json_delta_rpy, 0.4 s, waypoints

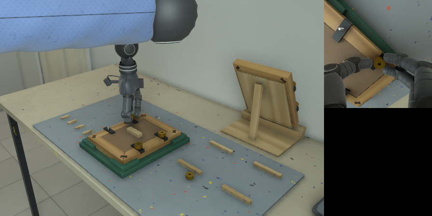R 776 -81 62, 0 0 -100, 77 64 0, 22, tips 0 -23 159, 15 20 160, -15 21 161. Base. Camera 154 -921 614, 61 66 -44, 73 -68 -1

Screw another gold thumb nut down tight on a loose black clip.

{"arm": {"position": {"x": 2.8, "y": 0.1, "z": 2.0}, "rotation": {"roll": -0.1, "pitch": 0.1, "yaw": 46.2}, "thumb": {"thumb_x": 0.0, "thumb_y": 0.6, "thumb_z": -0.1}, "index": {"index_x": 0.0, "index_y": 0.7, "index_z": -0.1}, "middle": {"middle_x": 0.0, "middle_y": 0.3, "middle_z": -0.1}}, "base": {"forward": 0.1, "left": 0.1, "turn_left": 0.0}}
